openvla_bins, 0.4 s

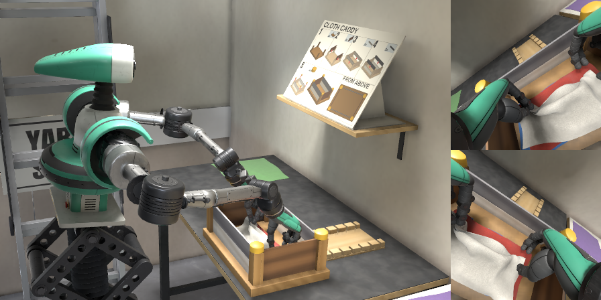R 156 274 1549, -17 91 39, 91 -1 42, 30, tips 15 24 124, 24 70 125, 6 69 126, -10 41 66, -21 39 60. L 90 220 1691, -7 98 20, -92 2 -38, 0, tips 9 -41 124, 23 -44 124, 6 -57 124, -10 -43 56, -22 -42 51. Base. Camera 1660, 2 -94 -34

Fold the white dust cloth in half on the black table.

127 128 131 135 129 127 80 128 128 128 128 128 128 128 128 128 128 128 128 128 128 128 128 128 128 128 128 128 0 128 128 128 128 128 128 128 128 128 128 128 128 128 128 128 128 128 128
